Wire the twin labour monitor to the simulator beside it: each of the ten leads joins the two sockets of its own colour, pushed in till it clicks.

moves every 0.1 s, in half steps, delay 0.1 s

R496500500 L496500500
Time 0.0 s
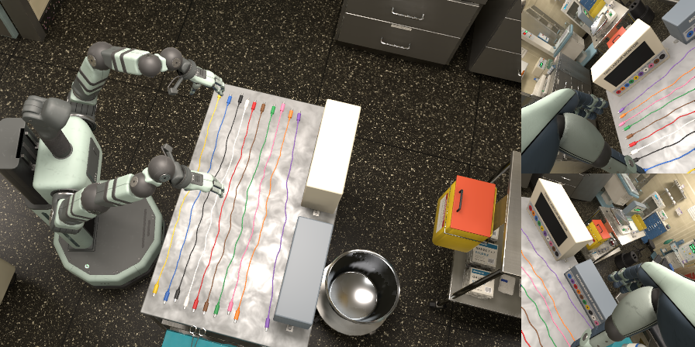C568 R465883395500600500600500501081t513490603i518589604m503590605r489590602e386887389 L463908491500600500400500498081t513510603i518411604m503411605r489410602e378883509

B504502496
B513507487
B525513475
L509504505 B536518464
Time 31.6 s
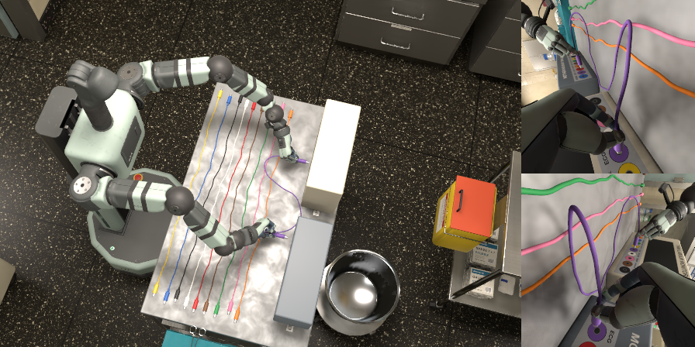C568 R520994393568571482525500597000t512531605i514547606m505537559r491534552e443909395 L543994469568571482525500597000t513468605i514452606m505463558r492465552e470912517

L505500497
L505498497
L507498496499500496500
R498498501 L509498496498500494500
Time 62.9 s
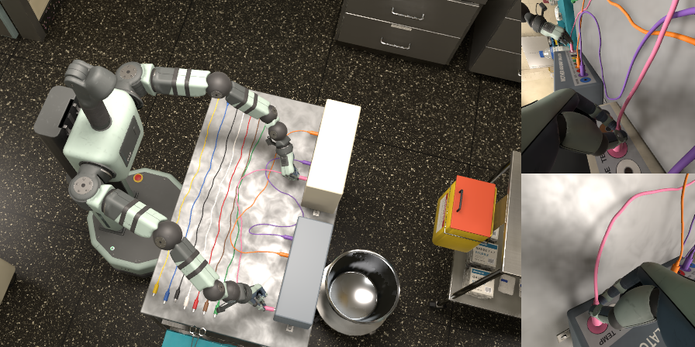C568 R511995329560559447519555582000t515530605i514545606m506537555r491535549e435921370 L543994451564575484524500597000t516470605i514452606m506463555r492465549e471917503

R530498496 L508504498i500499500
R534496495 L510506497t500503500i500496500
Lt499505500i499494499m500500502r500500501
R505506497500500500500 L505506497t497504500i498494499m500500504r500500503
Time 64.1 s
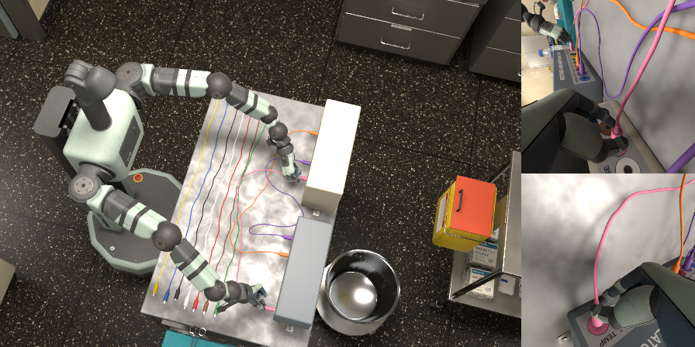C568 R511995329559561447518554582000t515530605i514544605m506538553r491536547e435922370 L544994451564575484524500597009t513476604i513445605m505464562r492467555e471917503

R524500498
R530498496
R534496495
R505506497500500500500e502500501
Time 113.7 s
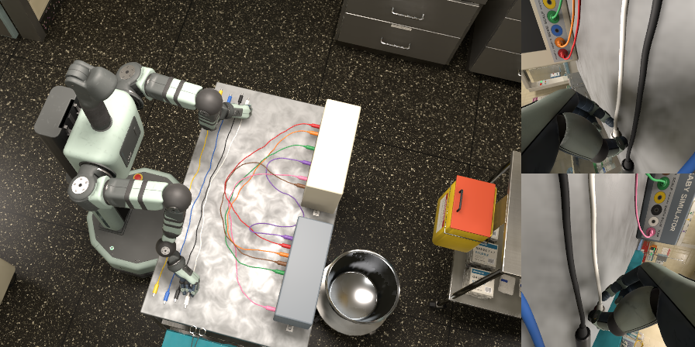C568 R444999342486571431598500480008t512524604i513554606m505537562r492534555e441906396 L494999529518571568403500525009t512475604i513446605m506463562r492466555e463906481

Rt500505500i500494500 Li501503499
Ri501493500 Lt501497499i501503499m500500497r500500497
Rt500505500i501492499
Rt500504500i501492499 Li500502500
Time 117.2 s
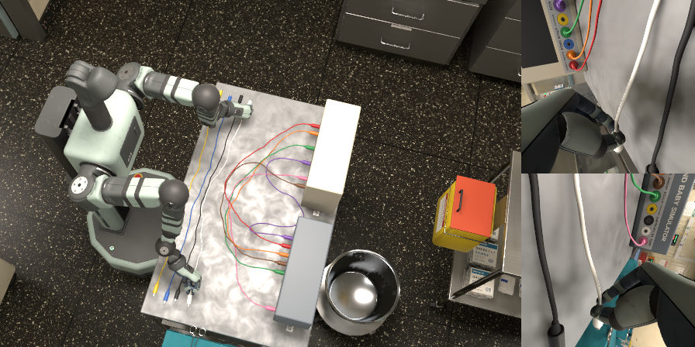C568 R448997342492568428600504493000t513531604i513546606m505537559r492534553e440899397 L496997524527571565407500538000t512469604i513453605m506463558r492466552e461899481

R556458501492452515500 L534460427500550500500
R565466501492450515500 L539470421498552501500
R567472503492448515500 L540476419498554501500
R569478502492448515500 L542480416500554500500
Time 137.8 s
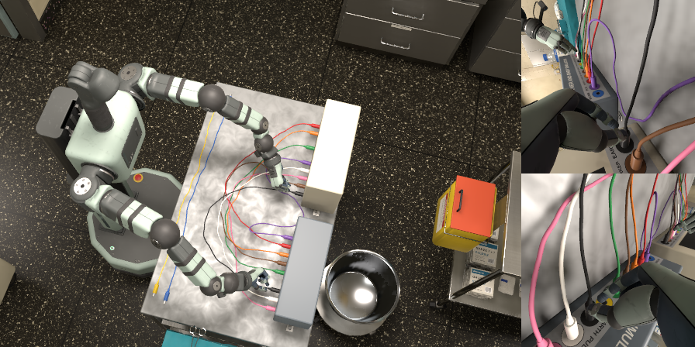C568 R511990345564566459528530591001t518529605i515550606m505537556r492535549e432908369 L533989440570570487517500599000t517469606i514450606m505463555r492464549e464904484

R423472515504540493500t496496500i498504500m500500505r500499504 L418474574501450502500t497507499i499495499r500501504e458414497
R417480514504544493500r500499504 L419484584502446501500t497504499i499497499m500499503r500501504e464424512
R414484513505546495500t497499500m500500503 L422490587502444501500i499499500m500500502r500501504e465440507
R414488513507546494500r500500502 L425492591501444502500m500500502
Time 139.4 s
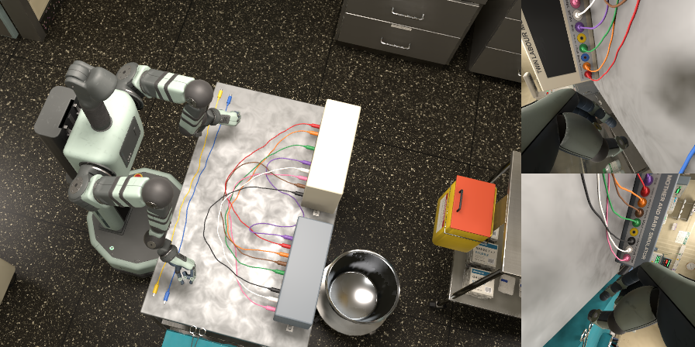C568 R442986348499568427600505504008t513525605i513554606m505537562r492534555e431882392 L482987513520571568404500529008t513476605i513446605m505463562r492466555e456890479

R445522490502534493500e545588550 L482524571500492500500
R452528490502532493500e534586541 L485528576
R466530489500526494500e524568518 L493528564
R480528489501518496500 L498522546
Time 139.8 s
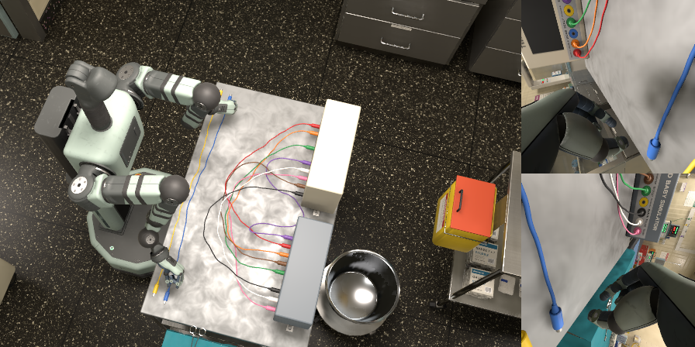C568 R432991347487570430599502483008t513525605i513554606m505537562r492534555e440899401 L479992526517571569403500524008t513476605i513446605m505463562r492466555e462899482

R490516492 L500512523
hold
hold
R496500501
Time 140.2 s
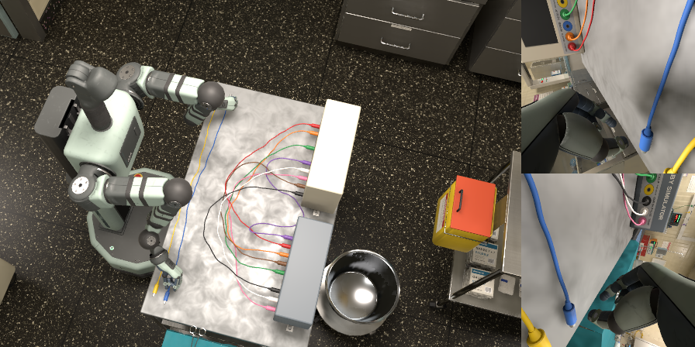C568 R430995345483571431597500476008t513525605i513554606m505537562r492534555e442905401 L479995533517571569403500524008t513476605i513446605m505463562r492466555e465904486

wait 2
R498500501
R498502499 L498500499
hold
R496500501
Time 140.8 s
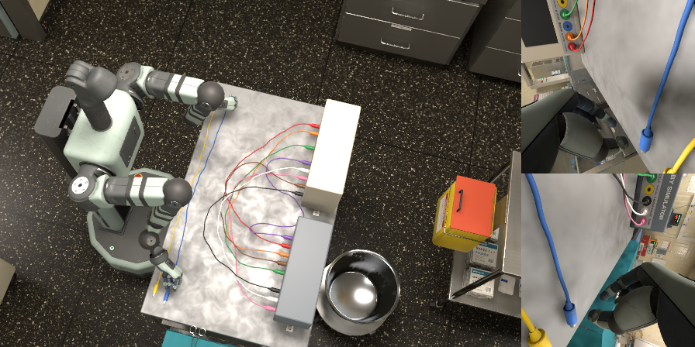C568 R430995345483570431597500476008t513525605i513554606m505537562r492534555e442906401 L479995533517571569403500524008t513476605i513446605m505463562r492466555e465904486

hold
hold
R488512503 L486512502
R481524505 L478524504e496554464
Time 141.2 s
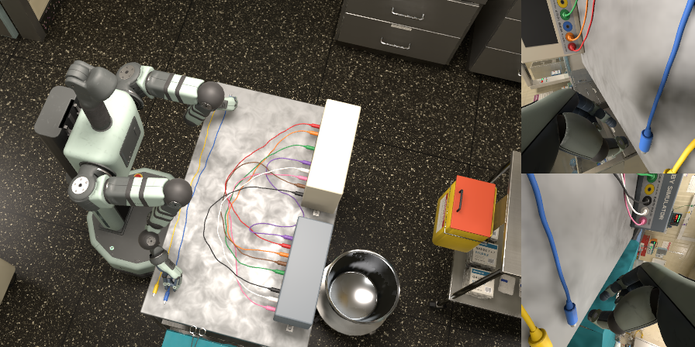C568 R429995345483570431597500476008t513525605i513554606m505537562r492534555e442906401 L479995532517571569403500524008t513476605i513446605m505463562r492466555e465904486

R482534503 L481534505e492564455
R488536501 L486536504
R492528502 L492530502
R497520503 L494520502
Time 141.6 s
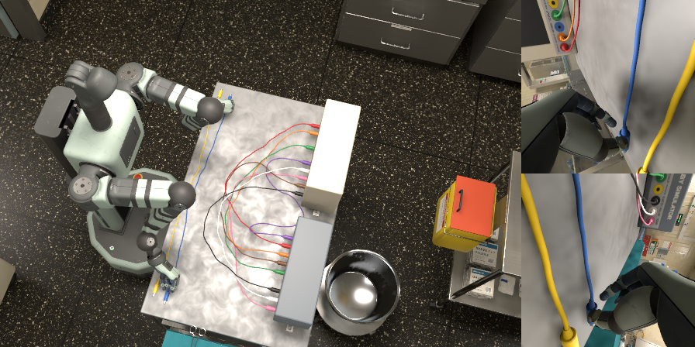C568 R426999345482571431597501476008t513525605i513554606m505537562r492534555e444918403 L475999533517571569403500524008t513476605i513446605m505463562r492466555e464916478

hold
R496502501 L496502501
L498500501
Rt500505500i501495500 Lt500496500i500503500
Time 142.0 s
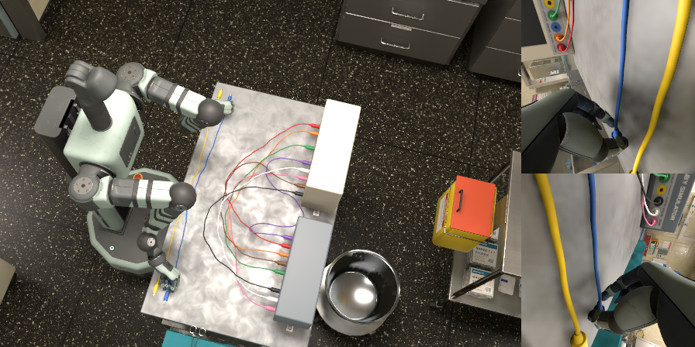C568 R426999346483570431597500476008t513525605i513554606m505537562r492534555e444921403 L475999533517571569403500524008t513476605i513446605m505463562r492466555e464920478

Rt500506500i501493500 Lt500495500i500505500
Rt500506500 Lt500495500
Rt500506499i501492499 Lt500495500i501506500
Rt500506499i501493499 Lt500495500i501506500
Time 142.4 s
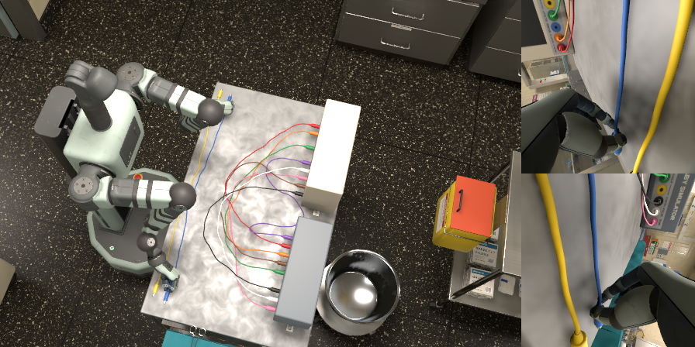C568 R426999345483570431597500476000t513530605i513549606m505537562r492534555e444921403 L476999533517571569403500524002t513471605i513449606m505463562r492466555e464919478

Rt500502499i500495499 Lt500495500i501507500
Rt501504498i501495498m500500499r500500499 Lt500495500i501508499
Rm500500498r500500498 Lt500496499i501506498
Rt501505498m500500497 Lt501496498i501505498m500500498r500500498
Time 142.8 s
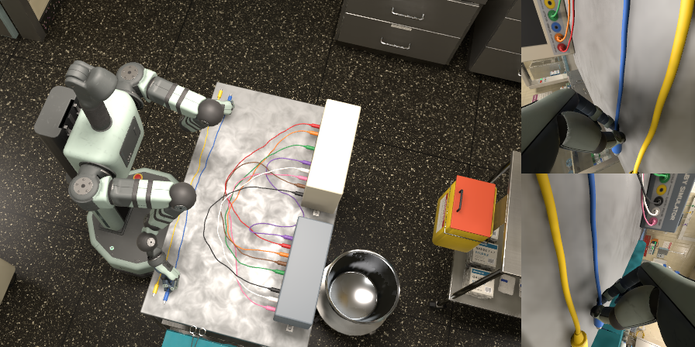C568 R426999346483571431597500476000t512531605i513547606m505537562r492534555e444921403 L476999533517571569403500524000t512468605i513452607m505463562r492466555e464919478

Rt500504499r500500498 Lt501493498i501507498
Lt501491498i501508498m500500497r500500498
hold
Lr500499498
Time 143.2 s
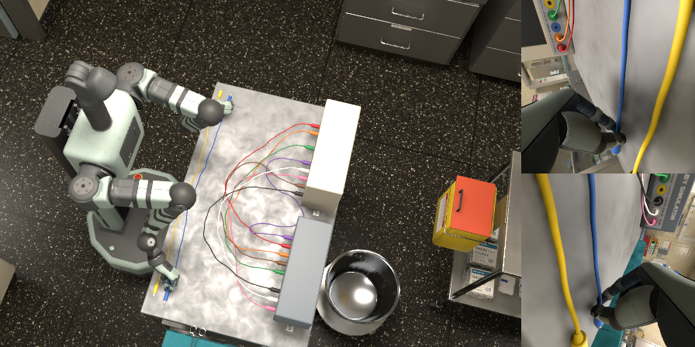C568 R426999345483570431597500476000t513531604i514547606m505537559r492534553e444921403 L476999533517571569403500524000t512470606i514455606m505463560r492466553e464919478

R501490504 L499490498
R509472510i500496499m500500499r500501499e499452496 L507472494
R529454523e491410482 L523454485500502500500
R557446541e480380487 L544442472
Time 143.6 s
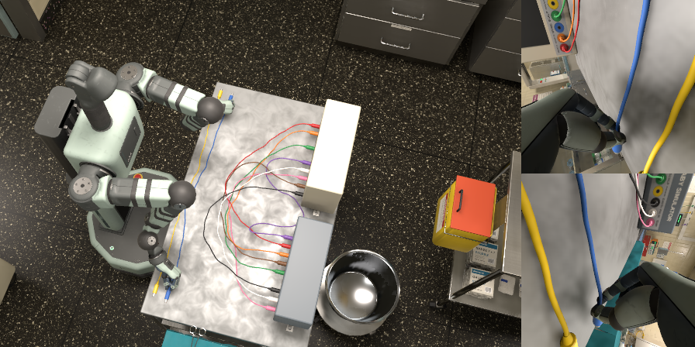C568 R428999347483571431597500476000t513531604i514547606m505537559r492534552e444917403 L477999532517571569403500524000t512469606i514454606m505463559r492465552e464916478

R572450551500494500500e475390507 L556446462502512501500
R573460555500480500500e477418498 L554460461505526503500
R573470555500466500500e478444479 L550474464505538505500
R577476554500458500500e478450473 L553480465505546505500e487434558
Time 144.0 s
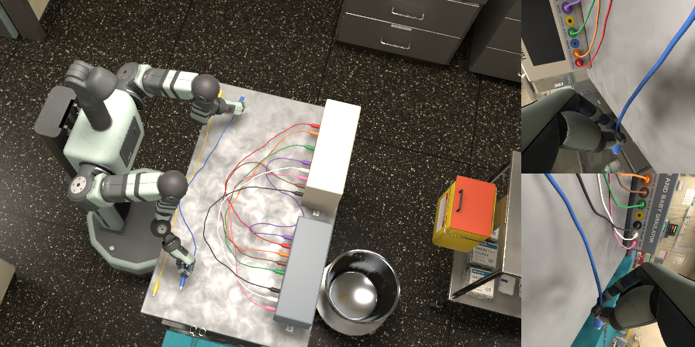C568 R443991357489570430599500485000t513531604i513547606m506537558r492535552e439896403 L489991525524570568407498536000t512469606i514454606m505463559r492465552e461894486

R579478555500452500500e474450474 L554482463507548504500e481440553
R577484556500450500500e472450474 L554484461507548504500e484452556
R575488554500452500500e469454463 L554488461507548504500
R580488557501450502500e466458449 L558488462507550504500e498484563
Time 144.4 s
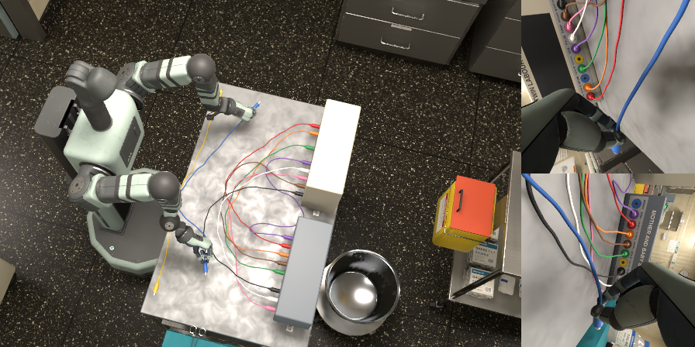C568 R461987369513570430598500519000t513531604i513547606m506537558r492535552e434886398 L501987517544567560424493564000t512469606i514454606m505463559r492465551e458881498

R586490558502448501500e470470450 L561492459508552506500e504500553
R592492558502444499500 L565494458508554506500e511512534
R595496559500442500500 L567498457507554504500
R595500559500442500500 L568502459507554504500
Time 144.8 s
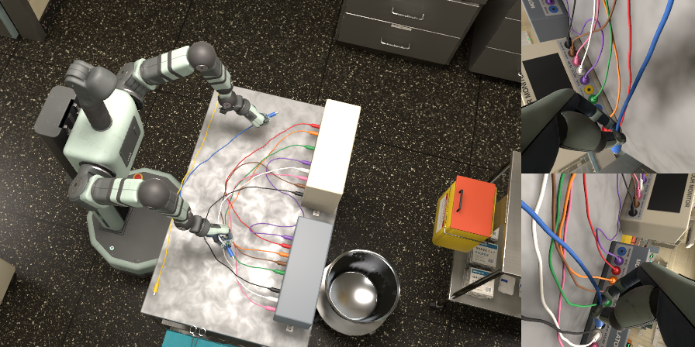C568 R481985381537571440585500553000t513531604i513547606m506537558r492535552e428879390 L516986508561566544453485587000t512469606i514454606m505463559r492465551e458880508

R599506558500440500500 L570506460507556504500
R598512556500440500500 L569510463507554504500
R595518553500442500500 L569514465507552504500
R589524546502446499500 L565520466507550504500
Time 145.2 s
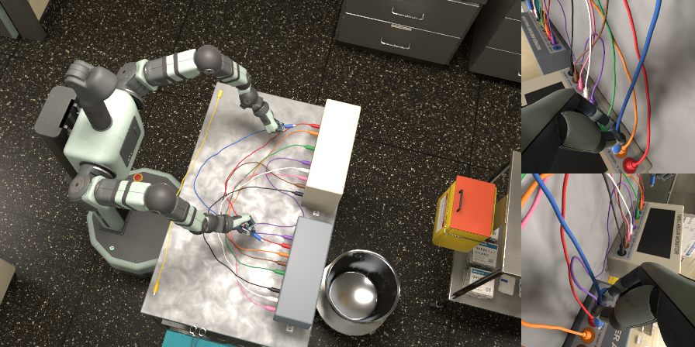C568 R500986392556570457560501580000t513531604i513547606m506537558r492535552e432886388 L529987501571566525486480597000t512469606i514454606m505463559r492465551e463887510

R580528536502452501500 L559524472505548505500
R561530525500464500500 L546524479505536503500
R543526515500476500500 L536524486504524501500
R527516507 L524514489502512499500
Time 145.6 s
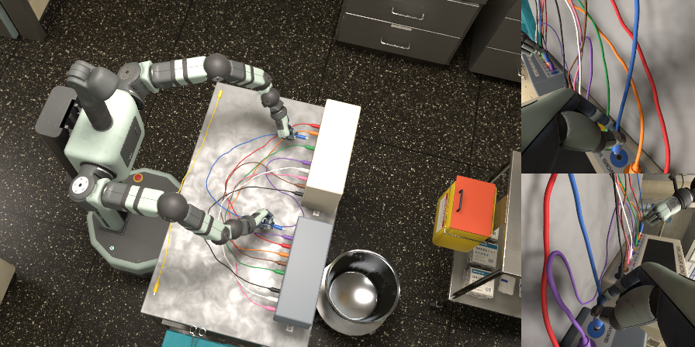C568 R519993402568571480528501596000t513531604i513547606m506537558r492535552e439902388 L543993493573568502521474594000t512469606i514454606m505463559r492465551e468902512

R516506500 L514504492
R508500498499500498500 L507498494
hold
hold
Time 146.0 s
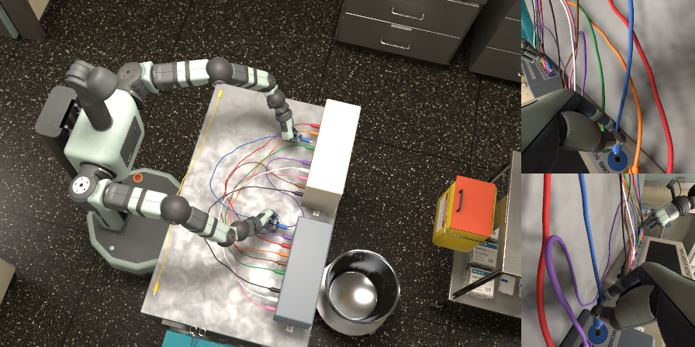C568 R523995402568571482525501597000t513531604i513547606m506537558r492535552e440908388 L546995492573568500524474593000t512469606i514454606m505463559r492465551e470909513

R498498501
hold
R499496498 L500496500
R503496495 L503494503
R506496492 L505494505
R506496492 L507494502
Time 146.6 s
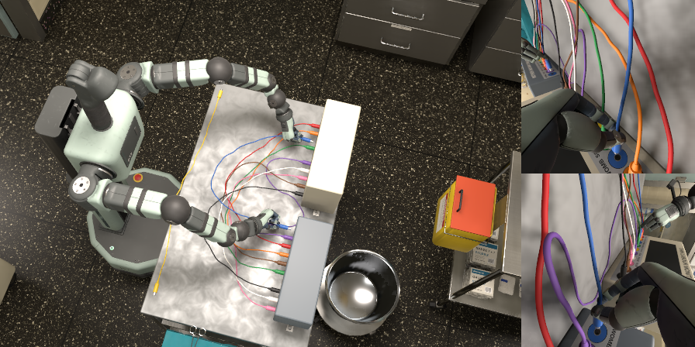C568 R523995402568571482525501597000t513531604i513547606m506537558r492535552e440908387 L547995492573568500524474593000t512469606i514454606m505463559r492465551e470909513

R507496494 L506496500
R506498498 L505498497
R506500500 L505498495
R506498500 L505498495
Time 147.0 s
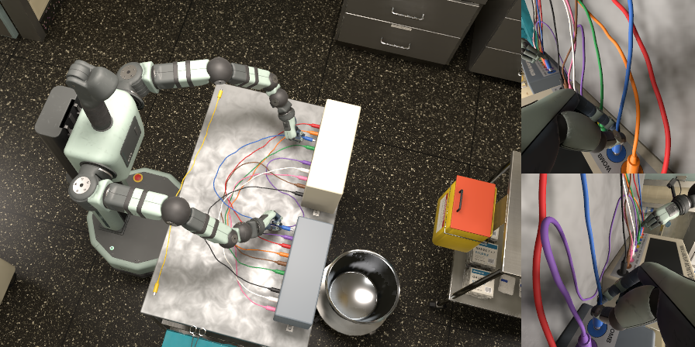C568 R526994401568571482525500597000t513531604i513547606m506537558r492535552e440910387 L549994492573568500524474593000t512469606i514454606m505463559r492465551e470911514

R509500495499498498500 L508498492500496500500
R512500491499496496500 L512498491499494498500
R510500491 L511498489499494496500
R507500494
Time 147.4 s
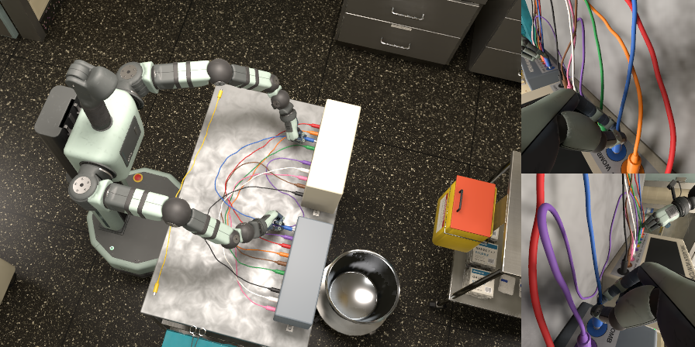C568 R528995401569570483524501597000t513531604i513547606m506537558r492535552e441913387 L551995491573568502522474594000t513469606i514454606m505463559r492465551e470913514

R505500497499500498500
hold
hold
R509498494 L515496494
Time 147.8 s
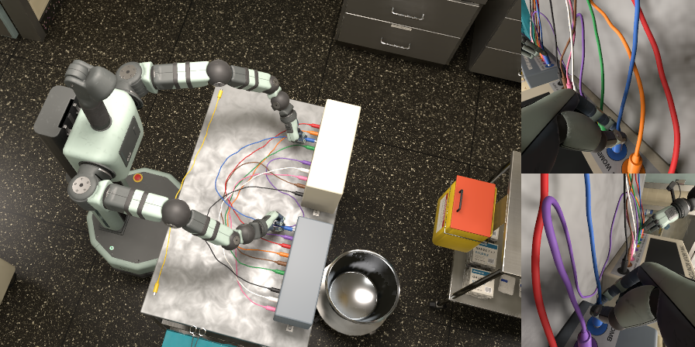C568 R528995400570570483523500597000t514531604i513547606m506537558r492535552e441914386 L551995491573568503521474594000t514469606i514454606m505463559r492465551e470913513

R512500491t498506499i501493498m500500499r500500499 L525494491t499489497i501509497m500500499
R516500490t498507498m500500498 L525494491500500500500i502510497m500500498r500500499
R520500490r500500498 L525492493t499488496r500500498
R524498489m500500498 L527494493m500500498
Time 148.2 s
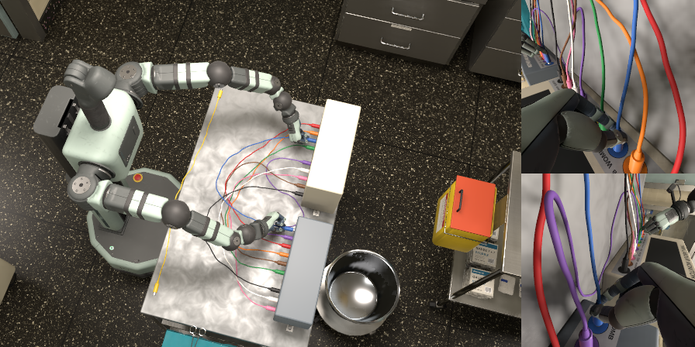C568 R529995400570570483523500597000t514531605i513547606m506537558r492535551e441916386 L553994490573568502521474594000t514470606i514454606m505463558r492465551e471917514

R529500486i501493497 L531494492
R533498483 L531496492m500499498
R531500483t498507498r500501499 L531496494
L531498494
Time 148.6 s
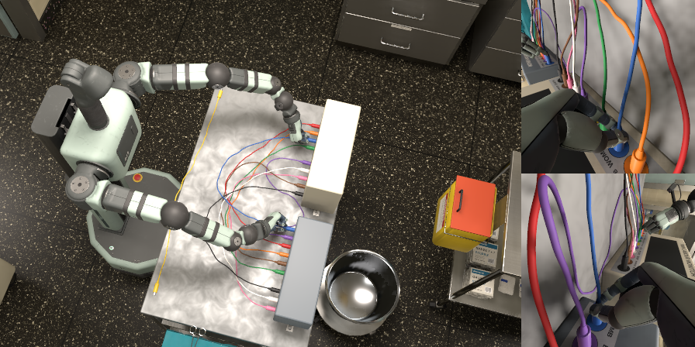C568 R530995400570570484522500597000t515531605i514547605m506537556r492535550e441920386 L554994490572569502522474594000t516470606i515455606m505463556r492465550e470921514

hold
hold
R516500491 L520500497
R505502495t498505498i501494498 L508502500t498490498i500507498
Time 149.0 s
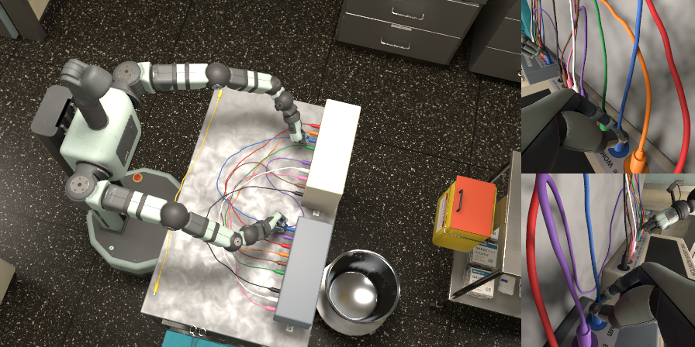C568 R531995399569570484522500598000t516532605i514548606m506537556r492536549e441921386 L554994490572570502522474594000t517470606i515455606m505462555r492465550e471921514

R501502498t499501500i500498500 L502502501t499497499i500502499
R496498499t501499500i500501500 L499500502t501500500i500499500
R482484501499502498500 L486488504t501500499
R463470502499506498500t501499500 L472474510499496498500t501500500i500498501
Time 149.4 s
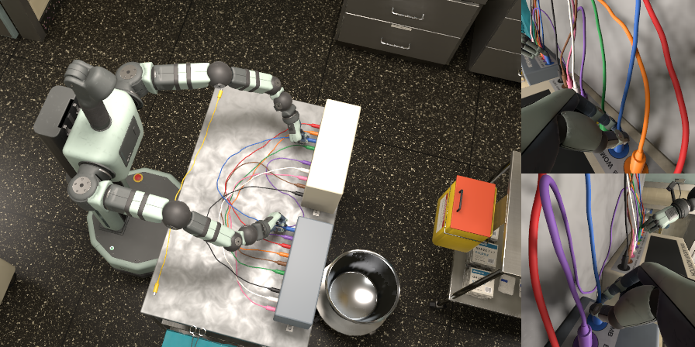C568 R530995399570569483523500597000t516531605i514549606m506537556r492536549e441916386 L553994490573568502521474594000t516472606i515456606m505462555r492465550e471916513

R435456499500518500500t500498500i500501500 L452462515497486497500t500500499
R411454493500532500500t499496500i500503500m500500502r500499502e474392509 L435458520495474497500t500503500i500495500
R394460483500542500500t498494500i499505500m500499503r500499504 L421462523495464497500t498505499i499492499m500501502r500500502
R385472475501546502500t497495500m500498503r500499504 L415470531495458497500t497506499i498491499m500501504r500501504
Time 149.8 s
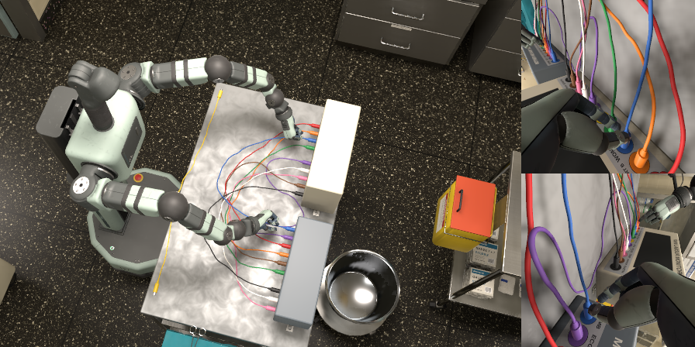C568 R519987398568569474535500594001t516529605i514550606m506537556r492535549e437897388 L546988493574567508511476597002t517472606i515454606m505462555r492465550e468900510

R383484467501548502500m500499503r500499504 L412480536493454498500t497503499m500501506r500501504e466428497
R386490462501550502500r500499503 L413486538493452498500t497500499i498497500r500501504
R385494459501550502500m500500502 L413490540493452496500m500500502
R387498456500550500500t499500500 L414492542493452496500t499499500m500500502
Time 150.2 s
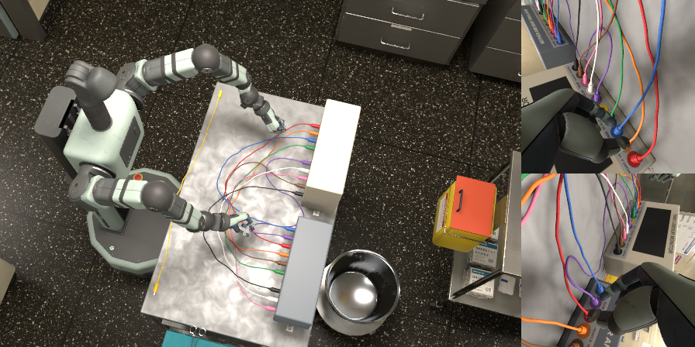C568 R495983391555569453565500576007t514525605i513554606m506535560r492534554e430881390 L528983501569566529478481596010t514477605i513445605m505464560r492466554e460883509

R392502453500550500500m500501502 L416498543493454496500
R398504451501548502500 L422500542493456498500
R406506451501544502500 L430504540495458497500
R414510451500542500500e534532557 L434504539495460497500
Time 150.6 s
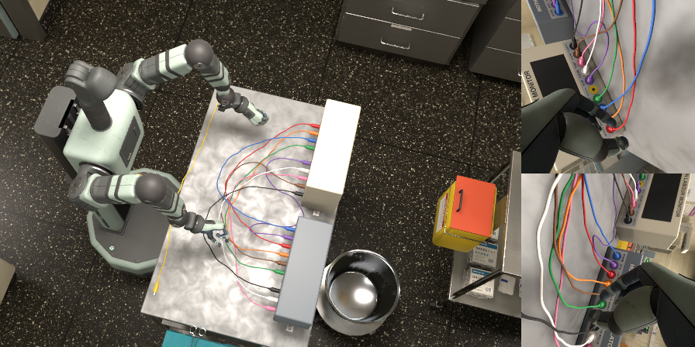C568 R472983381535570438587500549008t513525605i513554606m506536561r492534555e427876394 L511982511558566547446488583009t513476605i513445605m506464562r492467555e456877508

R418512450500542500500e543554551 L434506541495462497500
R420512449500542500500e545568529 L437510542495462497500e505514457
R421514447499542498500e541574530 L437512544495460497500e513532447
R425518444498540499500e536574534 L441512543495460495500e523550448
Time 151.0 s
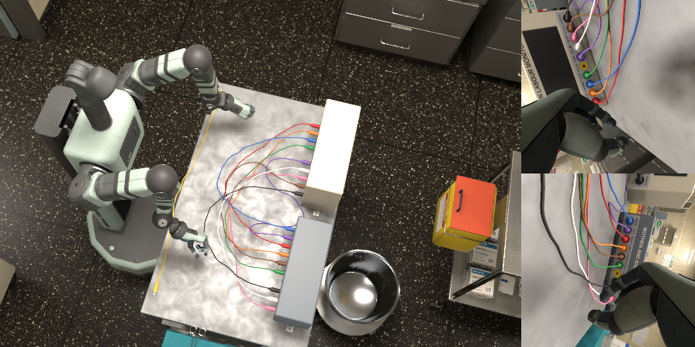C568 R456984372518571432597500526008t513525605i513554606m506536562r492534555e434885402 L499984519547567558427492568009t513476605i513446605m506464562r492467555e456877501

R431520444498538499500 L446514544495462495500e530570448
R435522445499538498500 L450518545495462495500e529584438
R441528441500538500500e515544486 L454526546495462495500e522594434
R451530443500534500500 L463530539497466495500e517586450
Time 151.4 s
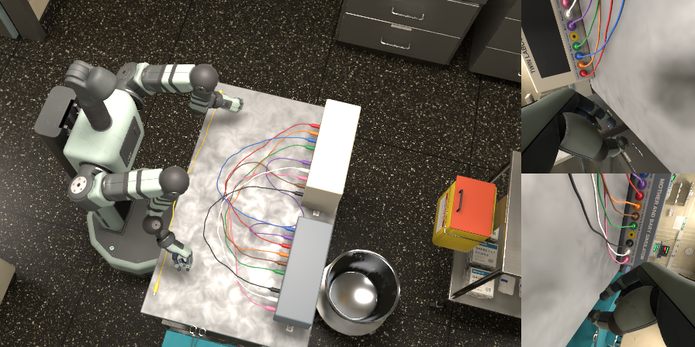C568 R440988361499570429600500498008t513525605i513554606m506536562r492534555e440899407 L486987527531569565412496547009t513476605i513446605m506464562r492467555e461890490

R467528453500524500500 L477528531497474495500
R481522468500514500500 L487524522497482497500
R490510484500506500500 L495514512
R495502497 L497504505
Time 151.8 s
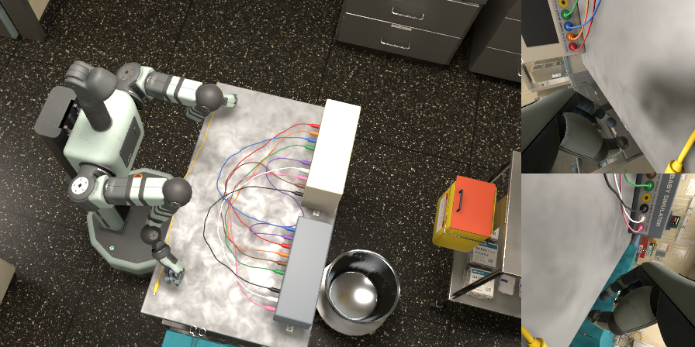C568 R431995349483570431597500476008t513525605i513554606m506536562r492534555e442905400 L479994535518571568403499526009t513476605i513446605m506464562r492467555e464904484

hold
hold
B498500500
B489500500
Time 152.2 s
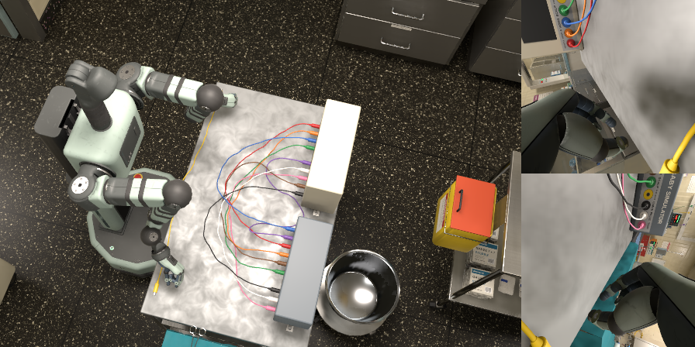C568 R431995348483570431597500476008t513525605i513554606m506536562r492534555e442905399 L479995536517571569403500525009t513476605i513446605m506464562r492467555e464905484

B476500500
B470500500
B475500500
hold
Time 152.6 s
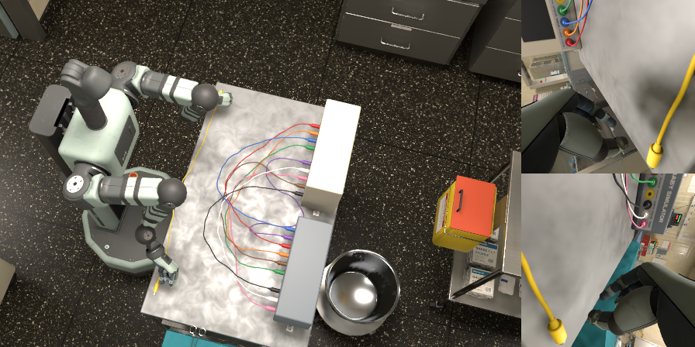C568 R424995350482570431597500476008t513525605i513554606m506536562r492534555e434906402 L472995538517571569403499525009t513476605i513446605m506464562r492467555e456905486

hold
hold
L508504498
hold
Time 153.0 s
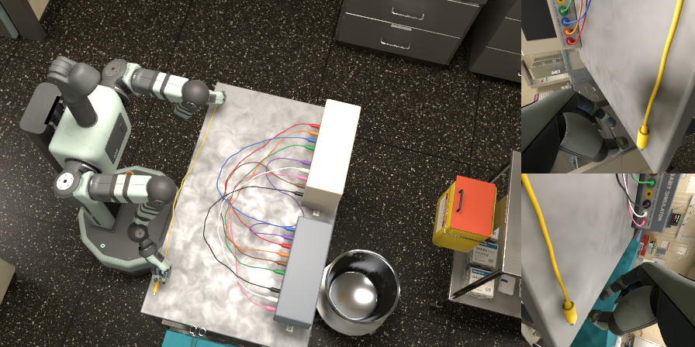C568 R421995351482570431597500476008t513525605i513554606m506536562r492534555e431905402 L469995539517571569403499525009t513476605i513446605m506464562r492467555e453904487

hold
hold
hold
hold
